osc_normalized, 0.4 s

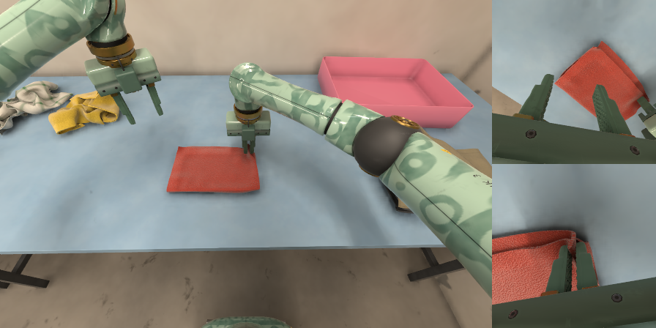R 585 -9 36, -1 -2 -100, 0 -100 2, 8. L 547 226 195, 0 0 -100, 51 -86 0, 51. Base. Head 0 52. Camera 176 0 485, 62 0 -79, 0 -100 0

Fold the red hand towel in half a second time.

[-0.067, -0.079, 0.237, -0.001, -0.014, -0.244, 0.85, 0.000, 0.000, 0.000, 0.000, 0.000, 0.000, 0.08, 0.000, 0.000, 0.000, 0.000, 0.000]
